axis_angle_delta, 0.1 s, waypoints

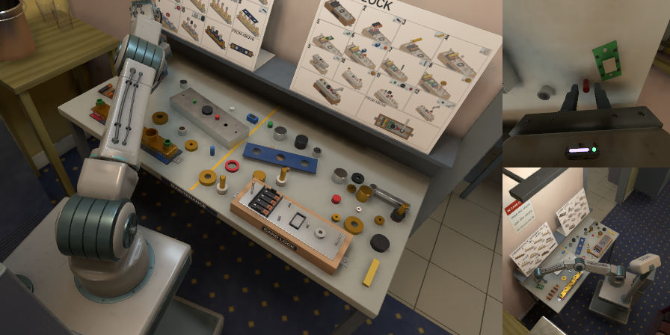R 743 281 36, 17 -4 -98, 23 97 0, 30. Base. Camera -171 -319 745, 65 15 -75, 34 -94 11

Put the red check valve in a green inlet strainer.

position: 0.0 0.0 0.0; rotation: 0.29 0.96 0.03 0.3; gripper: 0.0
base: 0.0 0.0 -0.1
